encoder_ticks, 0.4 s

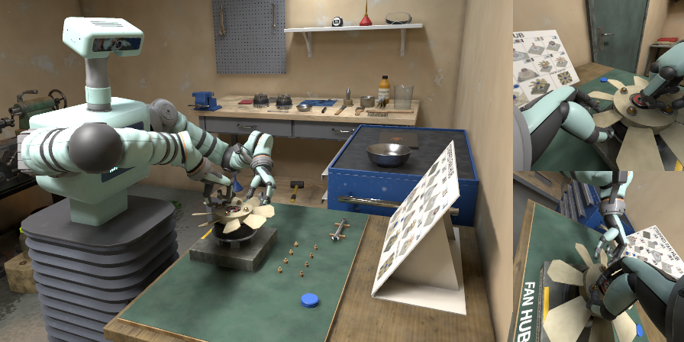R joints 102 50 -89 128 76 -66 88, 397 -1 135, 0 -1 -100, 72 69 -1, 4, tips 15 28 90, 15 50 91, 5 38 53. L joints 38 42 -23 115 92 -78 63, 463 74 120, -25 -59 -76, -92 40 0, 19, tips 13 -17 105, 13 -61 105, 5 -36 63. Torso joints 245. Base. Camera 885 -912 583, -37 87 -32, 93 37 -4
3208,2621,1039,3509,2913,1298,3045,4,15,28,90,15,50,91,5,38,53,2484,2524,1789,3352,3093,1160,2761,19,13,-17,105,13,-61,105,5,-36,63,245,0,0,2048

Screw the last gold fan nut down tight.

3108,2640,1129,3347,3354,1452,2046,5,15,26,90,15,51,91,5,37,53,2484,2523,1788,3350,3094,1160,2760,16,12,-19,104,13,-58,105,5,-36,63,246,0,0,2048
